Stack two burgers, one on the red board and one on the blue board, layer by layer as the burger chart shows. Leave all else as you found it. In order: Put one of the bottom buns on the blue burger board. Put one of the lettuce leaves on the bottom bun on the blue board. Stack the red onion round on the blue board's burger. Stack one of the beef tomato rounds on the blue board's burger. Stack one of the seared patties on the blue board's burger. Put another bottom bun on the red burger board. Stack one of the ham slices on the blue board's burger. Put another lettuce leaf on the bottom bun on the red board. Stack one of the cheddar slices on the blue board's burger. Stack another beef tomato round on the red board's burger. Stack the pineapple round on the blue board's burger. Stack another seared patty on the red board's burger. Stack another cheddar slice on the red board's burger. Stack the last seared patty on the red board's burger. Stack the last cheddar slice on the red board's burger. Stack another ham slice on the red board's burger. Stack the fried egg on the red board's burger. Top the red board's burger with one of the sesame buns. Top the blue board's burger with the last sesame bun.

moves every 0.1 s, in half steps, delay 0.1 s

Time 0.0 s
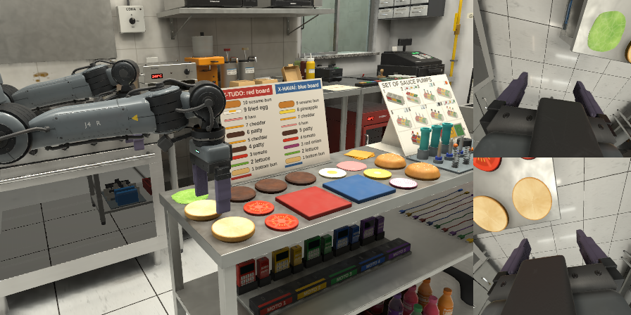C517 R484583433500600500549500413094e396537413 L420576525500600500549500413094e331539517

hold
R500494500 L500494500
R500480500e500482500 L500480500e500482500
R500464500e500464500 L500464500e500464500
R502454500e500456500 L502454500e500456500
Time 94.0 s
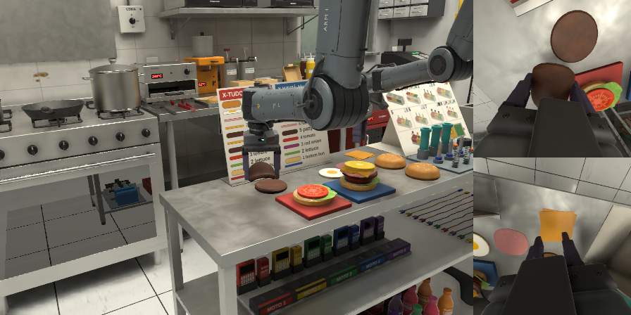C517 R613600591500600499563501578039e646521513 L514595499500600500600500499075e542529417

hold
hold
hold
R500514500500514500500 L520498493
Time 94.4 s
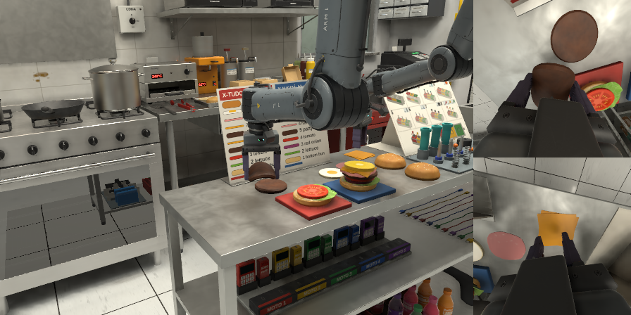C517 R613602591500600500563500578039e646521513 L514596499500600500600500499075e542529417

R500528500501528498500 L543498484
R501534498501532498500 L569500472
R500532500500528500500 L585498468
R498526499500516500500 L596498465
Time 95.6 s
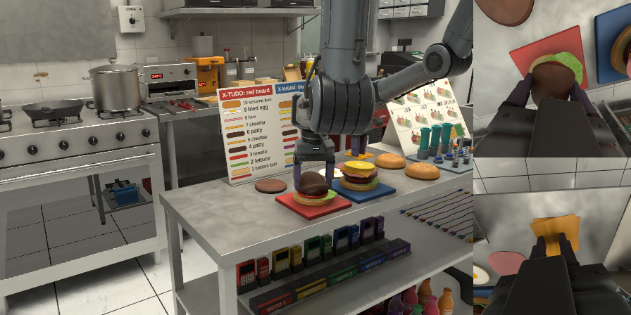C517 R612611592500600500580500560026e644519516 L548599487500600500600500499089e540527399

R501506496500500500490 L500498500
R501506496500498500490 L501490498
R501506496500498500494 L499478498500496500500
L496464499498492499500
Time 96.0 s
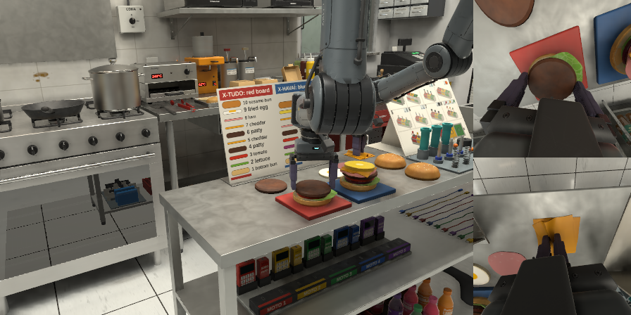C517 R612611592500600500580500560011e644519515 L548598487500600500600500500094e541527399

L490452499498490499500
L469446498500486500500
R501504496 L445448496500484500500
R501492496 L422466496500482500500
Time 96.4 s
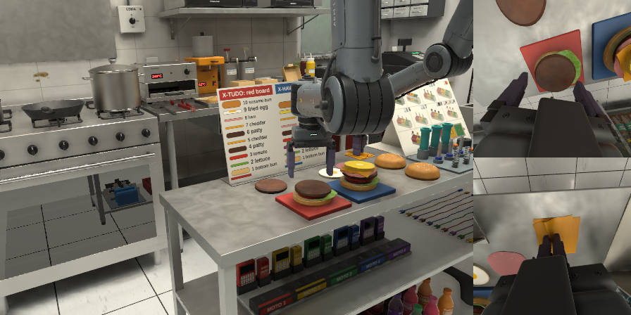C517 R612611592500600500580500560004e644519515 L543587487500600500600500509094e550526398

R501476496 L408486495499482502500
R497454495 L402498495499482502500
R493440488500500500507 L401502499499480502500
R482438466 L402502497499480502500
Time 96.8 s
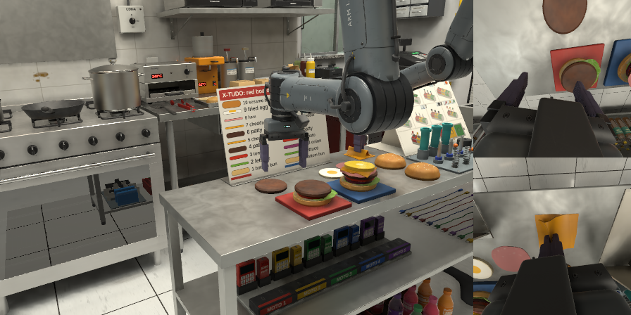C517 R612605591500600500580500560004e645521512 L526584486500600500598500521094e554527401

R470446447 L400502497499482502500
R468460446 L400504495500482500500
R478472459498500499500 L402502497500480500500
R489484479 L405502498499480502500
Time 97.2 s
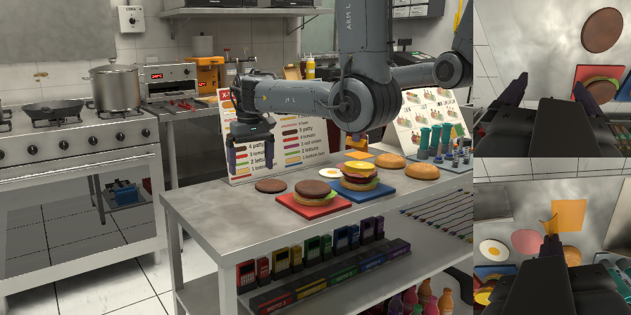C517 R607593582500600501580500560004e644525501 L504585485500600500594500535094e553528411

L410502497499482502500
R498500499 L429502496499486502500
L451500498499490502500
L473500499
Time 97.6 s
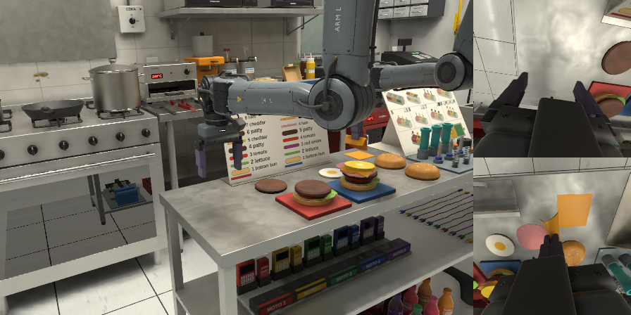C517 R606591579500600500580500560004e644526499 L484585485500600499588500548094e544529420

L492500500
hold
hold
hold
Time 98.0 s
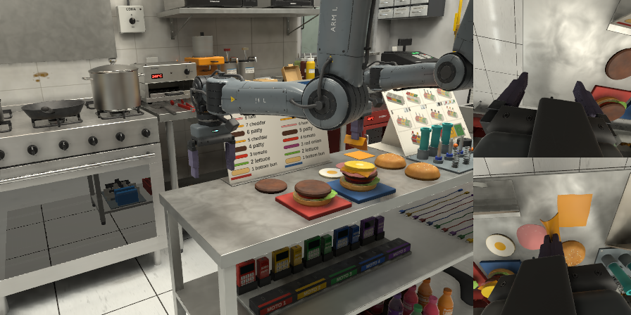C517 R606591579500600500580500560004e644526499 L481585485500600499587501549094e543529420

hold
R493484486
R483466469
R469458444
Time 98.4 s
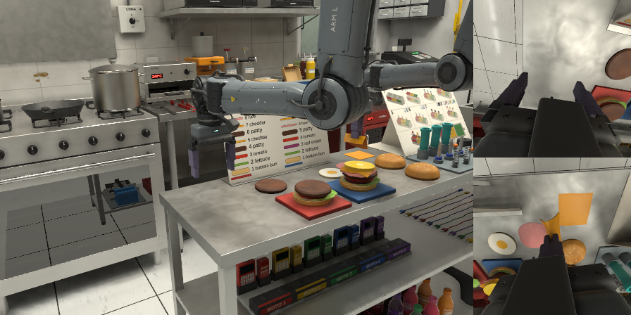C517 R605589577500600500580500560004e644526498 L482585485500600499587501549094e543529420

R461456428
R452468413
R450486406
R448496404
